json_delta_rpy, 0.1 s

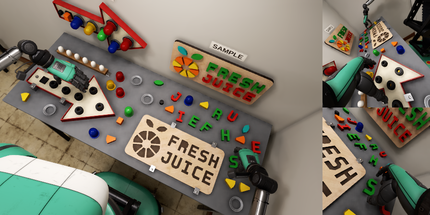R 476 -431 40, 1 1 -100, 94 33 1, 46, tips 15 5 125, 15 88 126, 6 44 75, -10 40 66, -22 39 60. L 423 346 147, 1 -1 -100, -17 99 -1, 96, tips 15 12 123, 21 -106 124, 4 -106 125, -13 -107 122, -28 -104 102. Base. Camera 158 -150 960, 39 12 -91, 43 -90 7

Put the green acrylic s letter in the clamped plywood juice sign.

{"right": {"position": {"x": -0.5, "y": 0.3, "z": -5.2}, "rotation": {"roll": -0.1, "pitch": -0.2, "yaw": 0.0}, "grip": 0.47}}
